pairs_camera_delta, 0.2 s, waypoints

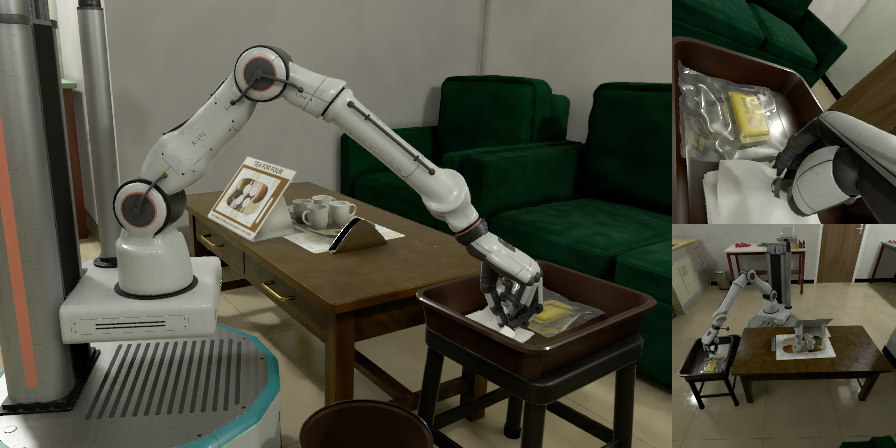R 345 194 1220, 0 96 27, 98 6 -20, 0, tips 22 60 175, 33 79 177, 8 77 176, -14 61 80, -31 59 73. Base. Camera 490, 1 -96 -27

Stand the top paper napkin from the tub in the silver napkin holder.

position x=+2 y=+0 z=-1 thumb thumb_x=+0 thumb_y=-1 thumb_z=+0 index index_x=+0 index_y=+1 index_z=-1 middle middle_x=+1 middle_y=+3 middle_z=+1 ring ring_x=+0 ring_y=-2 ring_z=+3 little little_x=+1 little_y=-1 little_z=+3 | base forward=+0 left=+0 turn_left=+0.0
